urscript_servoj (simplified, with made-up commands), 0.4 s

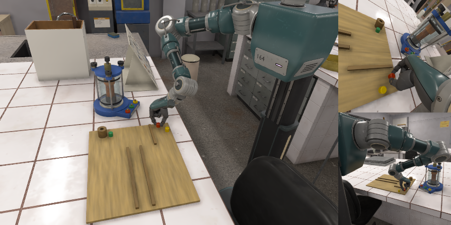R joints 63 58 -109 125 24 -93 134, 387 -239 29, -1 0 -100, 62 -78 0, 4, tips 15 33 124, 17 59 125, 6 44 70, -10 40 62, -21 40 56. Torso joints 818. Base. Camera 785 511 644, -43 -72 -55, -87 49 4
servoj([1.0980, 1.0063, -1.8938, 2.1799, 0.4216, -1.6154, 2.3440])
rq_move(246)
set_thumb([0.015, 0.033, 0.124])
set_index([0.017, 0.059, 0.125])
set_middle([0.006, 0.044, 0.070])
set_ring([-0.010, 0.040, 0.062])
set_little([-0.021, 0.040, 0.056])
set_torso([0.818])
set_base([0.000, 0.000, 0.0000])

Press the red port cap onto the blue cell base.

servoj([1.0973, 1.0052, -1.8935, 2.1772, 0.4214, -1.6137, 2.3434])
rq_move(255)
set_thumb([0.018, 0.052, 0.117])
set_index([0.019, 0.041, 0.118])
set_middle([0.006, 0.044, 0.063])
set_ring([-0.010, 0.041, 0.057])
set_little([-0.021, 0.041, 0.052])
set_base([0.000, 0.000, 0.0001])
